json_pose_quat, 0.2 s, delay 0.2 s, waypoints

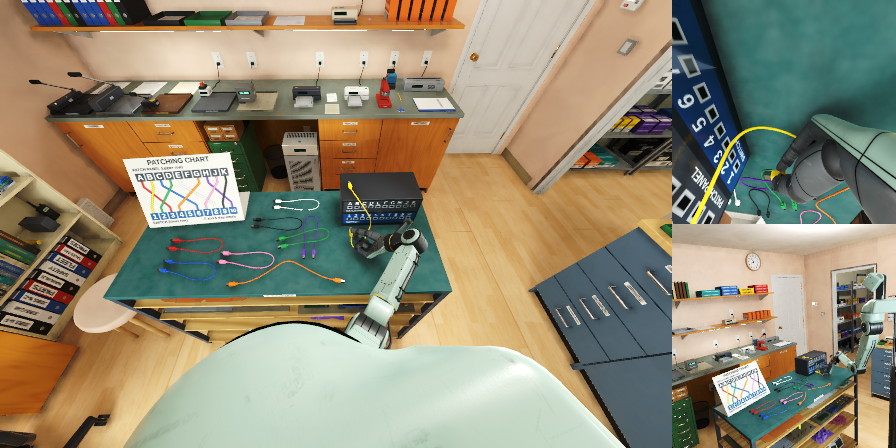R 517 -378 922, 91 41 -5, -11 11 -99, 0, tips 20 42 149, 22 68 151, 9 54 76, -13 52 67. Base. Head -31 52. Camera 95 -39 1676, 53 -32 -79, -51 -86 0
{"arm": {"position": [0.517, -0.378, 0.922], "rotation": [0.606, -0.578, 0.436, -0.329], "gripper": 0.000, "thumb": [0.020, 0.042, 0.149], "index": [0.022, 0.068, 0.151], "middle": [0.009, 0.054, 0.076], "ring": [-0.013, 0.052, 0.067]}, "base": [0.000, 0.000, 0.000], "head": [-0.539, 0.907]}

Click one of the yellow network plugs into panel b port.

{"arm": {"position": [0.518, -0.375, 0.921], "rotation": [0.608, -0.577, 0.435, -0.329], "thumb": [0.020, 0.051, 0.147], "index": [0.023, 0.059, 0.148], "middle": [0.009, 0.053, 0.078], "ring": [-0.013, 0.052, 0.068]}, "head": [-0.527, 0.907]}
